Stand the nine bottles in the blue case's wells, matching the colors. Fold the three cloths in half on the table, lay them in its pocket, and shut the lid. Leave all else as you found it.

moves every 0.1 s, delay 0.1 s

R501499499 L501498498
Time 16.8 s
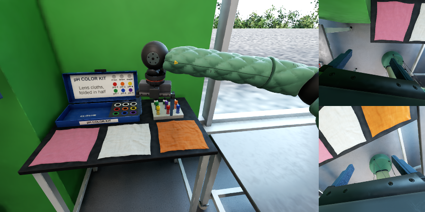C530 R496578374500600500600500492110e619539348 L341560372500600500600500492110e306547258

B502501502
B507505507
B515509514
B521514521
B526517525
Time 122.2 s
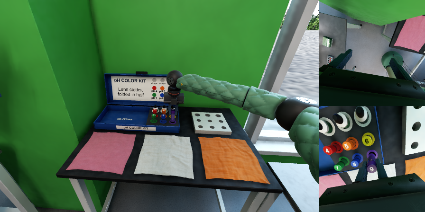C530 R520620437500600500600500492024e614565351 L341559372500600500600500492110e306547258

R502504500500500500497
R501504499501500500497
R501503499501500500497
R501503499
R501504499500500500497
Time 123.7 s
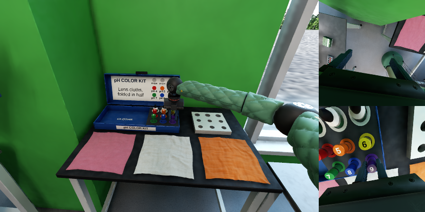C530 R520629438500600500600500492024e613570351 L341559372500600500600500492110e306547258

R501502499500500500497
R501501499
R501498499
hold
hold
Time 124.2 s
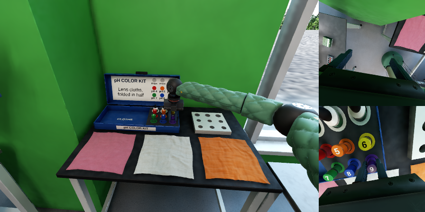C530 R520630438500600500600500492024e613570351 L341559372500600500600500492110e306547258

hold
hold
hold
R501498499500500500516
hold
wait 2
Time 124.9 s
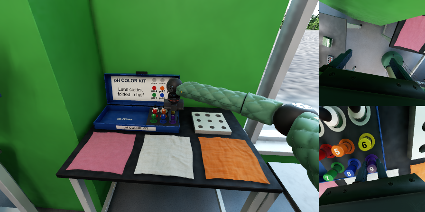C530 R520630438500600500600500492040e613570351 L341559372500600500600500492110e306547258

hold
hold
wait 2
R501493499500500500504 L513502500500500500460
R501486499 L526506501500500500460e502491509
R502479498 L537510502500500500460e503490513
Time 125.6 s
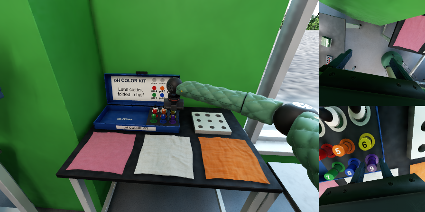C530 R520627438500600500600500492044e613569351 L346561373500600500600500492091e307546259

R503476497 L544513503500500500460
R507475497 L549513503500500500474
R512476495 L550513503
R518480493 L552515503e509474523
R522486492 L552515504e511472526
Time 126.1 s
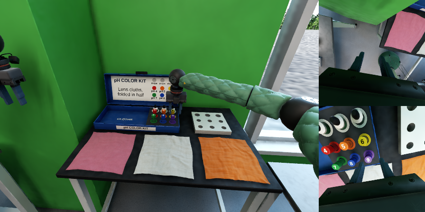C530 R525616436500600500600500492044e618563349 L372570375499600499600501492045e309537268

R525492491 L550514504e512473527
R525495491 L551515504e514473530
R526498491 L551515504e517472533
R526499490 L550515504e519472534
R526499490 L551514504e521474537
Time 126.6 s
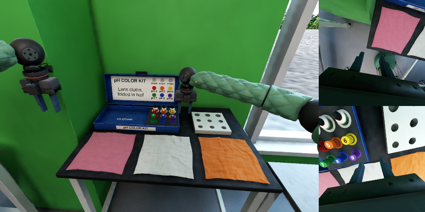C530 R538614431500600500600500492044e630562343 L399579378499600499600501492045e316523282

R526499491 L550513505e524475539
R526499491 L551513506e527475541
R526499490 L551513507e530477543
R526498490 L550512509e528492546
R526499490 L550511510e526509549
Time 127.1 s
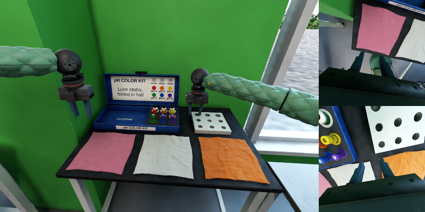C530 R551614427500600500600500493044e640562335 L426587382499600499600501492045e329513302

R527500491 L551513510e530509550
R526500491 L551512510e536498547
R526499490 L552511510e540492545
R526499490 L551510510e541493542
R526499490 L551511510e544495542
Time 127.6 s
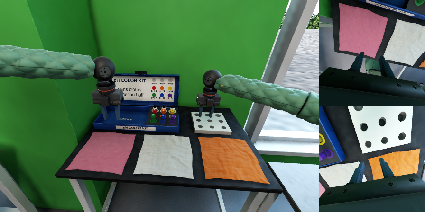C530 R565615422500600500600500492044e650563327 L453594388500600499600500492045e347511324

R526499491 L550512509e544498540
R526499491 L551512510e547500540
R525499490 L550512510e547502537
R526499490 L550511510e548504535
R525499490 L549511510e548506533
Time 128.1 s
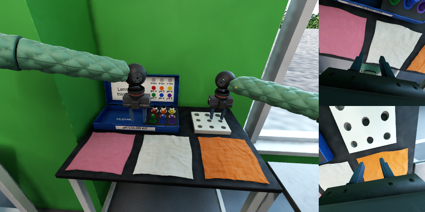C530 R579615417500600500600500492044e658562318 L480601393499600499600501492045e370509343

R525499490 L550512510e551508532
R525499491 L550512510e550510529
R524499491 L548512510e550511526
R525498490 L549512510e552513525
R524499490 L549512510e552514523
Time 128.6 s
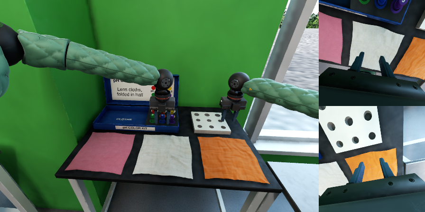C530 R593615412500600500600500492044e666562308 L508608399499600499600501492045e396511356

R524500491 L548512510
R523504491 L548511510
R522508491 L549512510e553519517
R518513493 L550512511e555518514
R514517495 L548512510e554521512
